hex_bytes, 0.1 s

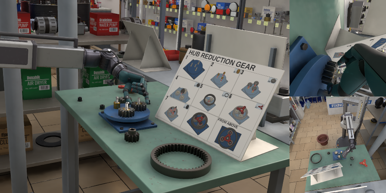R -3 411 1255, 14 59 -79, 99 -1 17, 28, tips 14 13 122, 14 80 123, 7 33 70, -9 29 64, -19 31 57. Base. Camera 480, 1 30 95, 100 -5 0

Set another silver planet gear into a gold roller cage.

81D7EA75E800800800AFB8037ED802800800800800800800800800800800800800800800800
